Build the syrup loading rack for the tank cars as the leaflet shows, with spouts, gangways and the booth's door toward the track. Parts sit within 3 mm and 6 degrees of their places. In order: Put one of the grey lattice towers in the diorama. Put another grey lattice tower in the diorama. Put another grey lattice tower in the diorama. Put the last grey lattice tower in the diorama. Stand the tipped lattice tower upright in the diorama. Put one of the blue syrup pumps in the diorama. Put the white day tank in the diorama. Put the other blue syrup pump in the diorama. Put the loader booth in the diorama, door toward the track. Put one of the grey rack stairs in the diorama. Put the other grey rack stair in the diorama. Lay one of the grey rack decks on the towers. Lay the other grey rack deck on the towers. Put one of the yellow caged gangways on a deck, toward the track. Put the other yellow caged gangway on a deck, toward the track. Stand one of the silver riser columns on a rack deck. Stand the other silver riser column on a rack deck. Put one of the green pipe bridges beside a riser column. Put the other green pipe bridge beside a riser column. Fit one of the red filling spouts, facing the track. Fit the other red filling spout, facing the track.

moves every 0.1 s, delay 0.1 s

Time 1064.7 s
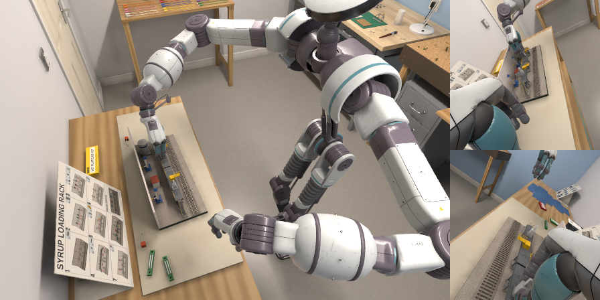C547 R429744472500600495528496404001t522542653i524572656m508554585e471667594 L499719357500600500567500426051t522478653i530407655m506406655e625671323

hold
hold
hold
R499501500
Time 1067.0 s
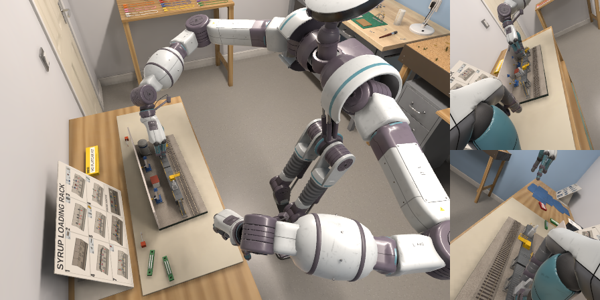C547 R429745473500600496528496404001t522542653i524572656m508554585e471668594 L499719357499600500568500426082t522512652i522374654m508445593e625672323

L491508498500493500500t499488500i499510500
Rt500499500i500501500 L489508498500493500500t499490500i499510500
R500499500t500499500i500501500 L488509498500492501500t500491500i500510500
R500492500t500496500i499503499 L486510498500491501500t500491499i500510499
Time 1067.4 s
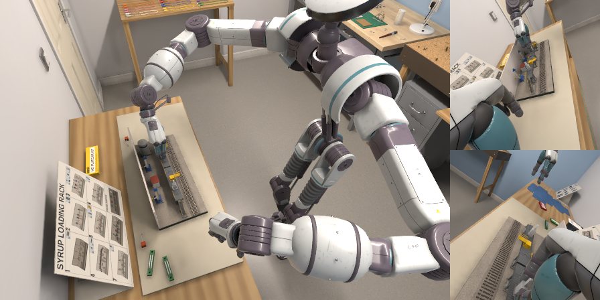C547 R429745473500600496528496404003t522541653i524574656m508554585e471668594 L496722357500600500574500433060t521497653i521386655m508445593e624674324

R500483501t500494500i499507499m500500502e499489502 L485511497500490500500t500491494i500510493
R499474504501502500500m500500503 L484512497500489500500t501490488i501510488
R499471510501504500500t500498500i500504500m500501504 L484514497499488500500t503490484i503509484
R499473522501507500500t500501500m500501504 L482514497499487501500t502494488i503509488
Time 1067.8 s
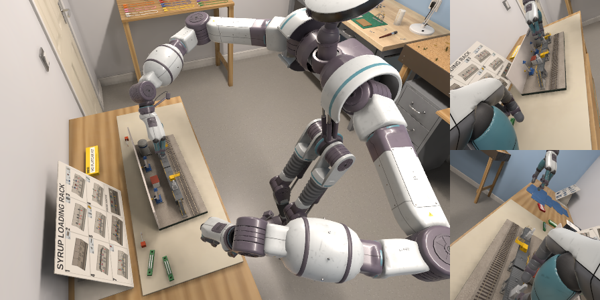C547 R429739473500600496527496404011t522536653i523580655m508554586e471664595 L490727356500600501583500444040t522484648i522401648m508445593e620679324

R498476534501510500500i500499500m500500503 L481514498499486501500t501494491i502509493
R497482543501513499500m500500503e521485538 L480516498500486501500t500493496i501510498
R497486545501515499500e524485539 L479516497499485501500t500490497i501509499
R497490544501515499500m500500502e524488537 L478517496499485500500t500492499
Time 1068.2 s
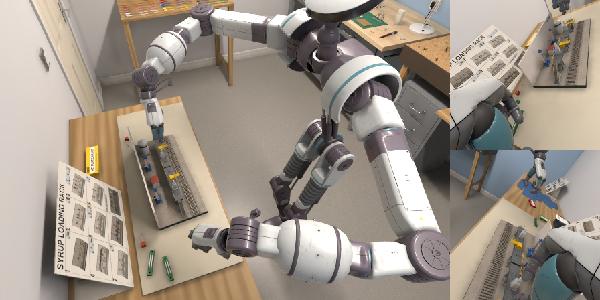C547 R428729485499600497514498401011t522536653i524580655m508555591e477659606 L482733355500600501592501460024t524474634i525414635m508445593e616685326

R497491540502513499500 L478518496499484500500t501494500i501505500
R497492536502512499500 L478518496500485500500t500494500
R497490532501511500500 L478515497499485501500t500503499i500502499m500500499
R498488526501508500500 L479515497499486501500t500497498i501508497m500500497
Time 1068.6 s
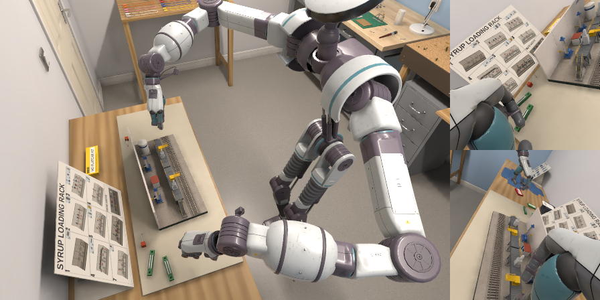C547 R428725501500600499495499400010t522536653i523580655m508555592e487655620 L473740353500600501598500480011t524465633i526421635m508445593e610693328

R499488519501506500500 L481516497499486500500t500501500i500501500m501500500
R499490509 L481515497499486500500t500498501i500499501m500500501
R499496503 L481515496499487500500
L482515496499488500500t501496498i501504498m500500498
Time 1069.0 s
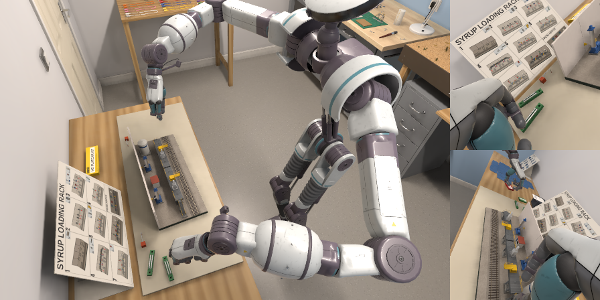C547 R427721510500600500485500401010t522536653i523580655m508555592e493653626 L465746352500600501600500500010t524465633i527423635m509446592e603700331

L483513497499488501500t500499500i500499500m500500501
L485512498499489501500t500499500i499500500m500500501
L486512498499489500500t500500501i499497501
L486511498499490500500
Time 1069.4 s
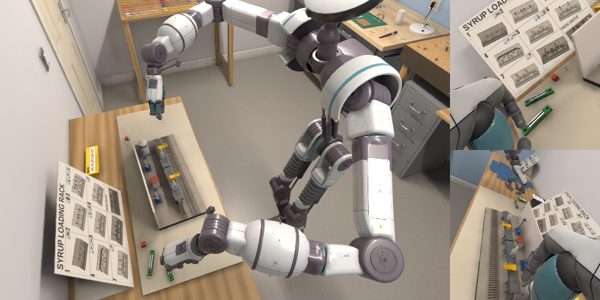C547 R427721510500600500485500401010t522536653i523580655m508555592e493653626 L458751351500600501599500516008t524463633i527423635m508446593e597707335

L486511498499491500500
L487510498499491500500e487508507
L488509499500492500500
L490508498500492500500
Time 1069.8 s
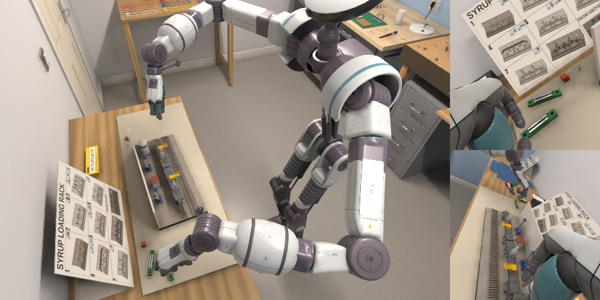C547 R427721510500600500485500401010t522536653i523580655m508555592e493653626 L453756350500600500596500529008t524462633i526422635m508445593e591711338

L491509499500493500500
L494505499
hold
hold
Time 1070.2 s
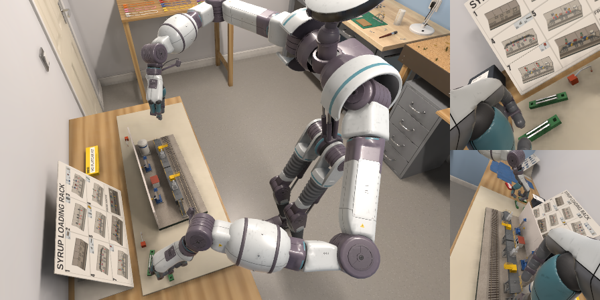C547 R427721510500600500485500401010t522536653i523580655m508555592e493653626 L449759350500600501592500538008t524462633i526422635m508445593e587714341

hold
hold
hold
R500500500
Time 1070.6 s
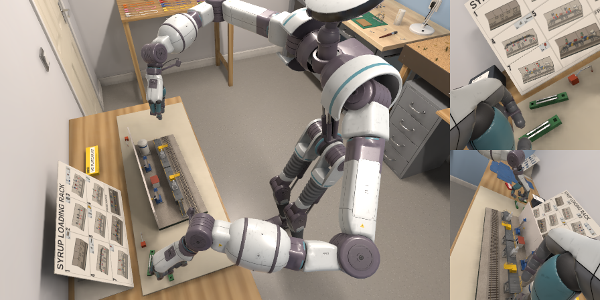C547 R427721510500600500485500401010t522536653i523580655m508555592e493653626 L449759350500600501593500538008t524462633i526422635m508445593e587714341

R501499499
hold
L500500500
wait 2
L493503506499499500500
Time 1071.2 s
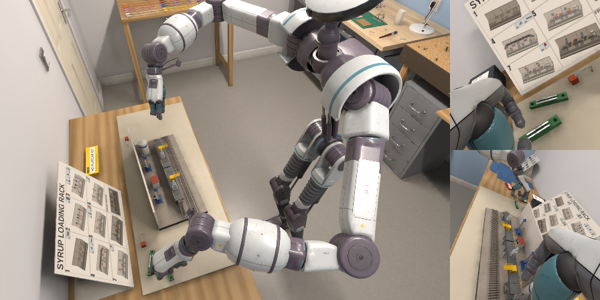C547 R427720509500600500485500401010t522536653i523580655m508555592e493653626 L449759350500600500593500538008t524462633i526422635m508445593e587714341

L486507512
L485512514
R499501501 L489514509
L495515505
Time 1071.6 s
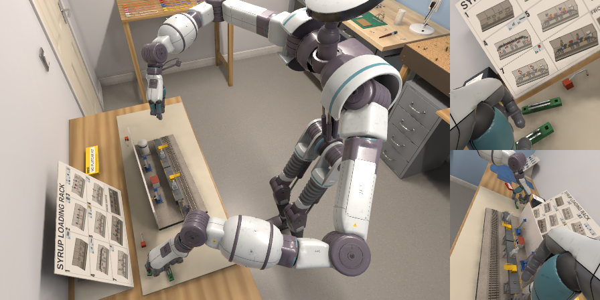C547 R427721510500600500485500401010t522536653i523580655m508555592e493653626 L445762354500600500592500539008t524462633i526422635m508445593e583717344

L499513502
L501508500
hold
hold
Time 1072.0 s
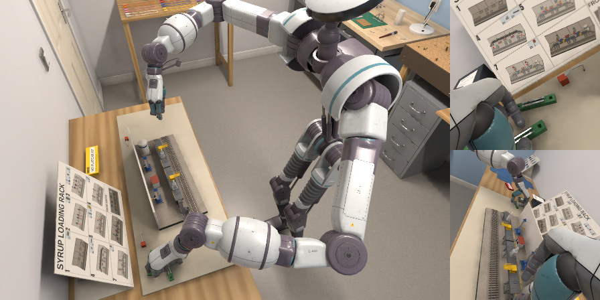C547 R427721510500600500485500401010t522536653i523580655m508555592e493653626 L444766354500600500592500539008t524462633i526422635m508445593e582719345

hold
L500500501t499496500i500503500
Lt500494500i501504500
Li501504500
Lt500497500i500504500
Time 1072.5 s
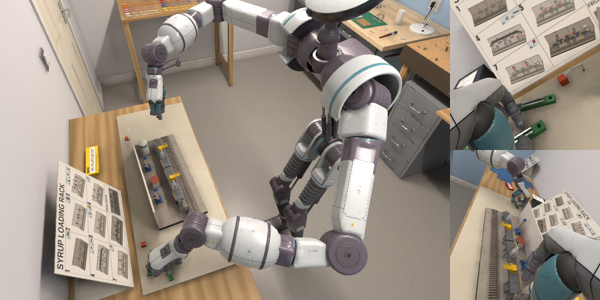C547 R427721510500600500485500401010t522536653i523580655m508555592e493653626 L444766355500600500592500539003t524458633i527425635m508446593e582719345

Lt500498500i500504500
Lt500501499i500501499m500500499
Lt500499498i500502498m500500497
Lt501496497i501504497m500501496
